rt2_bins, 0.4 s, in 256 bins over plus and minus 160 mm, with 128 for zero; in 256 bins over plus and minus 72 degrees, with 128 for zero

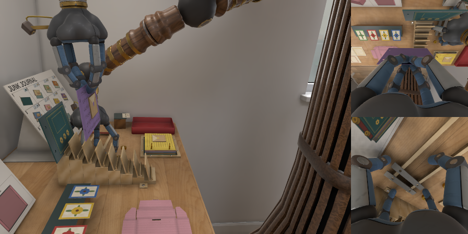R 745 41 22, 0 0 -100, -97 -25 0, 132, tips 0 -76 179, 75 0 179, 0 75 179, -75 0 179. L 638 237 308, -10 -3 -99, 88 -47 -7, 1, tips 0 9 179, 10 0 179, 0 -11 178, -10 -1 179. Base. Camera 318 795 434, 15 -94 -30, -98 -18 6

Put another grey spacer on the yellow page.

0 128 128 128 128 128 128 98 128 134 128 122 128 128 128 122 128 134 128 128 128 128 128 128 128 128 255 128 127 128 128 128 128 128 128 128 128 128 128 128 128 128
